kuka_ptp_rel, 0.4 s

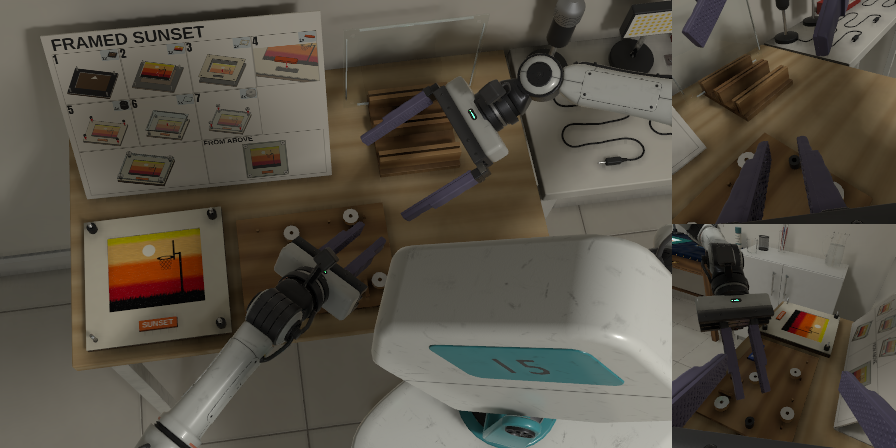R joints 53 76 -69 109 140 -45 102, 437 -169 978, 20 88 -44, 98 -22 0, 128. L joints 49 32 -79 111 -125 34 -1, 407 -105 875, 21 -81 -55, -97 -25 0, 31. Torso joints 376. Base. Camera 41 234 2131, 31 -23 -92, -61 -80 0

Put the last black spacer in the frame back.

R: PTP_REL {A1 -0.03, A2 -0.01, A3 0.01, A4 -0.06, A5 0.05, A6 -0.04, A7 -0.07}
L: PTP_REL {A1 -0.33, A2 -3.73, A3 0.16, A4 -1.66, A5 -1.88, A6 1.51, A7 1.14}
